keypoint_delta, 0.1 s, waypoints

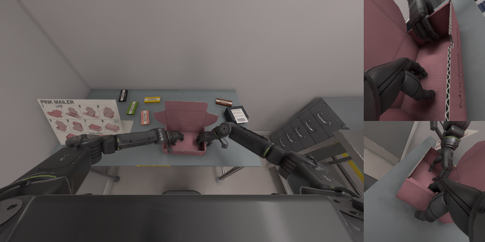R 133 704 298, 0 100 -9, -99 1 17, 37, tips 12 14 104, 18 63 105, 4 63 105, -10 64 102, -25 65 92. L -25 720 323, 0 100 0, -81 0 -59, 39, tips 14 -13 104, 18 -63 105, 4 -65 105, -11 -66 102, -23 -68 92. Base. Head 0 56. Camera 735, 0 83 56, 100 0 0

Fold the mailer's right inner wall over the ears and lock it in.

R499474494524500511481500517t500487501i500513501m500512500r500510501l501512499 L498505499495500495502501501t499500500i501496500m500502501r500500500l500500500 B500501500
